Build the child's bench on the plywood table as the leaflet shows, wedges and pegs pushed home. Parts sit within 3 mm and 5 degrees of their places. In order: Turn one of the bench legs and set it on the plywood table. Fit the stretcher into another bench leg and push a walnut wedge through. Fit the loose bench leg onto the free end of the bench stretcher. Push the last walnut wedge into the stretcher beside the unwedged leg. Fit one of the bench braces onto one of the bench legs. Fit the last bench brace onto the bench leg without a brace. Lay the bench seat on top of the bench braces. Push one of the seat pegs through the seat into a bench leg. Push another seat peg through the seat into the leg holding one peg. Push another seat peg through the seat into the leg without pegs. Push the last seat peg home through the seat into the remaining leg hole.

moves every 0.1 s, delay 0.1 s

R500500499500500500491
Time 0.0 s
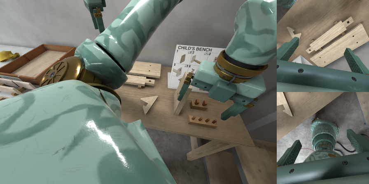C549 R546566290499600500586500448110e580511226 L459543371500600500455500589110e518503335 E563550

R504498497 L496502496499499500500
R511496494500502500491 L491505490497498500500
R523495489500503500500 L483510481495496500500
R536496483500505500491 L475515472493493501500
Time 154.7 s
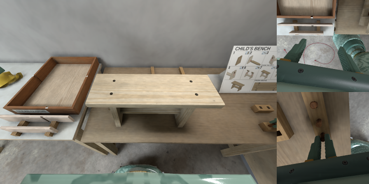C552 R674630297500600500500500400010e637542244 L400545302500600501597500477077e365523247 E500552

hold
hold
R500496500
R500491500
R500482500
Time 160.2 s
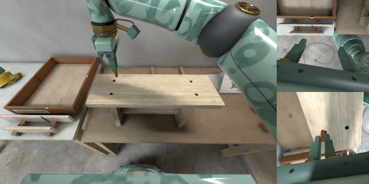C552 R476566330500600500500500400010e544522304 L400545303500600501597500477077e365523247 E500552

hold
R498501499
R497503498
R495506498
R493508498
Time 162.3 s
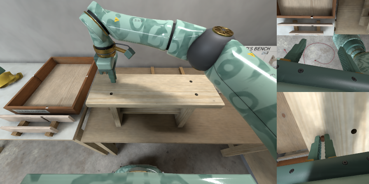C552 R473582329500600500500500400010e541531305 L400545303500600501597500477077e365523247 E500552

R501499500500500500511
hold
hold
hold
R500498499
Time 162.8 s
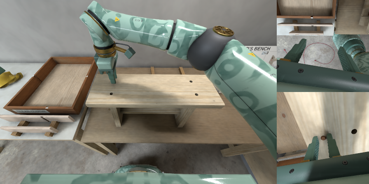C552 R473582329500600500500500400021e541531305 L400545303500600501597500477077e365523247 E500552

R500496499
R500494499
R500493499
R500494499
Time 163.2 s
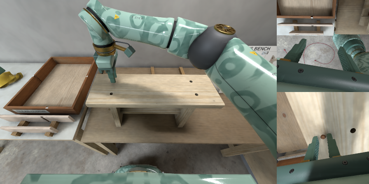C552 R473580329500600500500500400021e541530305 L400545303500600501597500477077e365523247 E500552

hold
hold
R500500500500500500479
hold
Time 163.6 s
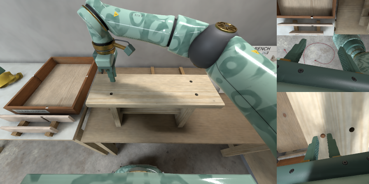C552 R473579329500600500500500400009e541529305 L400545303500600501597500477077e365523247 E500552

hold
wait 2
R500501499
R500502499e502506500
R501504500
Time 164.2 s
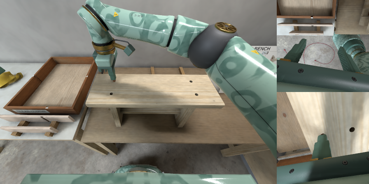C552 R473580329500600500500500400000e541531305 L400545303500600501597500477077e365523247 E500552

R501506500
R500505499
R500503499
hold
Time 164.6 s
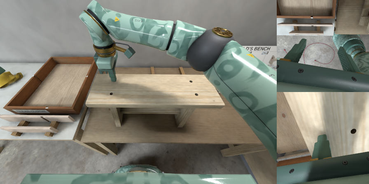C552 R473582328500600500500500400000e541532305 L400545303500600501597500477077e365523247 E500552

hold
hold
R500496500
R501490500
R505482502
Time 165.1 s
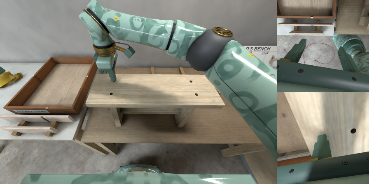C552 R473580329500600500500500400000e541531305 L400545303500600500597500477077e365523247 E500552

R512477504500500500510
R525478507500500500507
R537483509
R547487508500500500503
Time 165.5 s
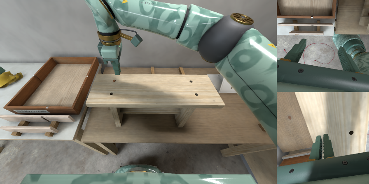C552 R483571332500600500500500400004e550525306 L400545303500600501597500477077e365523247 E500552

R552492505500500500506
R555495501e553501499
R556496499500500500508e552503496
R555497498
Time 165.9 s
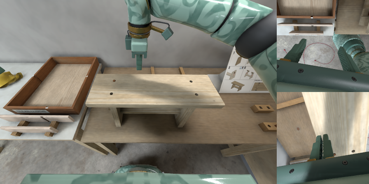C552 R506568333499600501500501400004e573524306 L400545302500600501597500477077e365523247 E500552

R555498496499500499511
R556499495499500499500
R556499495
R556500494
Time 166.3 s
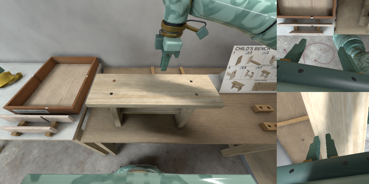C552 R530567332500600500500500400015e594524299 L400544302500600501597500477077e365523247 E500552

R556501493500500500505
R556501493
R556502493
R555502493e534505469
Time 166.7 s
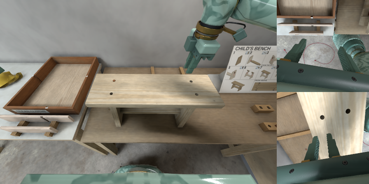C552 R555568329499600501500501400020e613525286 L400544302500600501597500477077e365523247 E500552

R555503492499500499505
R555504492
R555504492500500499503
R554505491
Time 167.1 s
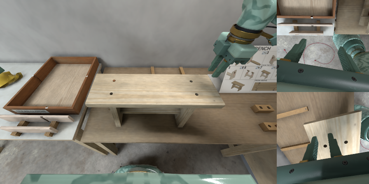C552 R579570326500600500500500400028e626527272 L400544302500600501597500477077e365523247 E500552

R555506491
R554507491
R555507490500500500503
R554508490
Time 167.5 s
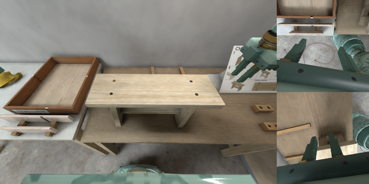C552 R603573322499600500500500400031e634530257 L400544302500600501597500477077e365523247 E500552

R553509490
R553510489
R553512489
R553514488
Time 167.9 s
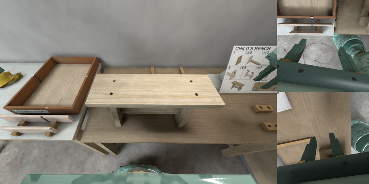C552 R626577317499600500501500400031e637533246 L400544302500600501597500477077e365523247 E500552

R552514488500501499503
R552516488
R551518488
R548521487
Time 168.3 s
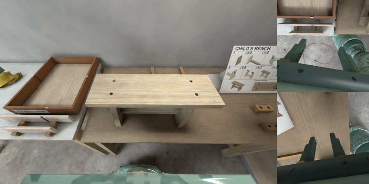C552 R649584312499600500500500400034e638535241 L400544302500600501597500477077e365523247 E500552

R547524486
R546527486
R543529486
R538534486
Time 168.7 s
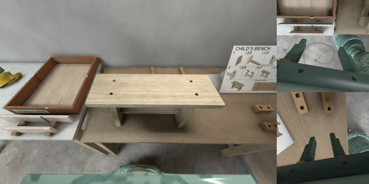C552 R669596306499600499500499400034e638537240 L400544302500600501597500477077e365523247 E500552

R532539486
R526541486
R520540487
R514531490
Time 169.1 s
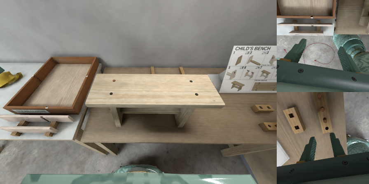C552 R681613299500600499500499400034e637540244 L400544302500600501597500477077e365523247 E500552

R509521494
R504510497
hold
hold
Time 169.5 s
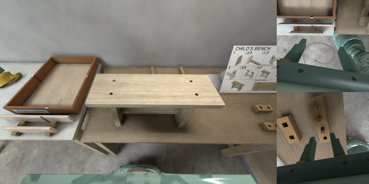C552 R683619297500600500500500400034e637542246 L400544302500600501597500477077e365523247 E500552

hold
R500500500
R500502500501500500494
R500507500
R500513500500499500492
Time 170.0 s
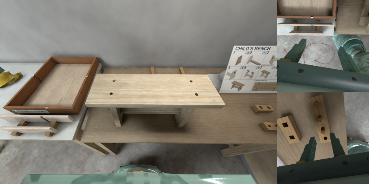C552 R684620297500600500500500400028e637542246 L400544302500600501597500477077e365523247 E500552

R500518500
R500519500
R500516500e497504510
R500512500
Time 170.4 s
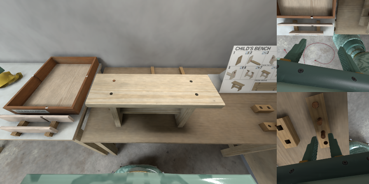C552 R684629297500600500501500400026e636545251 L400544302500600501597500477077e365523247 E500552

R500507501
R500504499
hold
hold
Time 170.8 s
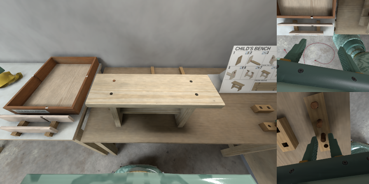C552 R684631297500600500501500400026e635546252 L400545302500600501597500477077e365523247 E500552

hold
R500499500500500500474
hold
hold
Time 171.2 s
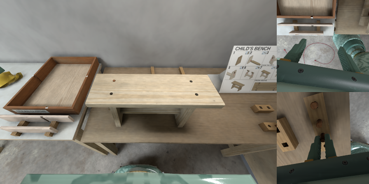C552 R684631297500600500501500400010e635546252 L400545302500600501597500477077e365523247 E500552

R499500500
hold
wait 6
R500496499
R500492499
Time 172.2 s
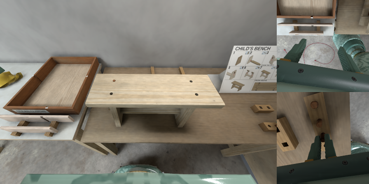C552 R683630297500600500501500400010e635546251 L400545302500600501597500477077e365523247 E500552

R499484499
R499475500
R496466502
R493461504
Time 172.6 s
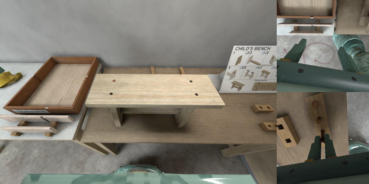C552 R683622297500600500501500400010e637541246 L400545302500600501597500477077e365523247 E500552

R488456508
R483452511
R477453512
R472457511
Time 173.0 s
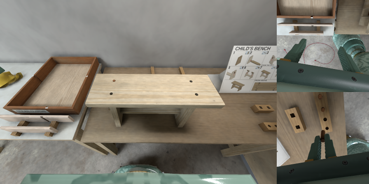C552 R677602302501600501501501400010e638537240 L400545302500600500597500477077e365523247 E500552

R466462511
R460465511
R457468510
R455470510
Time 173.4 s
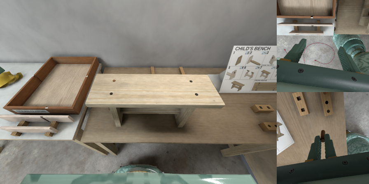C552 R662586306501600501500501400010e639536237 L400545302500600500597500477077e365523247 E500552

R452474509
R450477508
R449480508
R448482508
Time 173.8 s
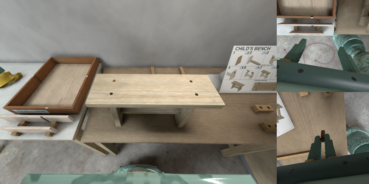C552 R641575310501600501500501400010e638535240 L400545302500600500597500477077e365523247 E500552

R447483507
R447483506
R447485506e496490521
R445487506e494488523
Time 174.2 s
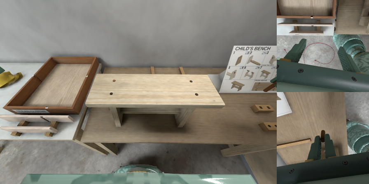C552 R618567313501600501500501400010e637532247 L400545302500600500597500477077e365523247 E500552

R445490505e493489526
R445491505e490491530
R446491505499500501500e488492532
R445491504e485491535
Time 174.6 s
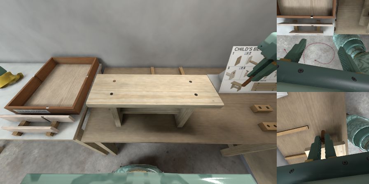C552 R595563316501600501500501400010e632528259 L400545303500600500597500477077e365523247 E500552

R445492504e482491534
R445493504
R444495503
R444496502
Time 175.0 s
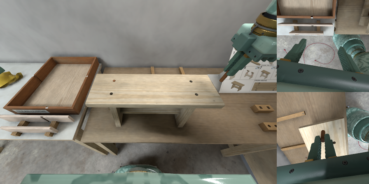C552 R571559318501600500500500400010e623524275 L400545303500600501597500477077e365523247 E500552

R444496502
R444497502
R444498501
R445498501
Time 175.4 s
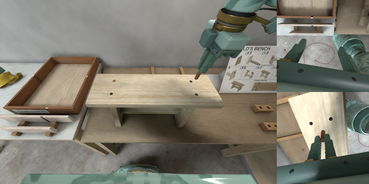C552 R547558318500600500500500400010e608521290 L400545302500600501597500477077e365523247 E500552

R444500501
R444501500500500500500
R444501499e451501523
R445502499e452504519
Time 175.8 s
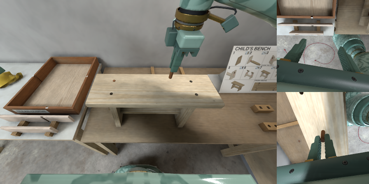C552 R523558318501600500500500400010e588520301 L400545302500600501597500477077e365523247 E500552

R445504497e451503515
R444506496e450503511
R445508494e449505508
R447510492e450508505
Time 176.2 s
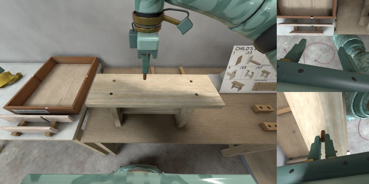C552 R499559317501600500500500400010e566521306 L400545303500600501597500477077e365523247 E500552

R451514490
R457515488
R469514488
R481511490
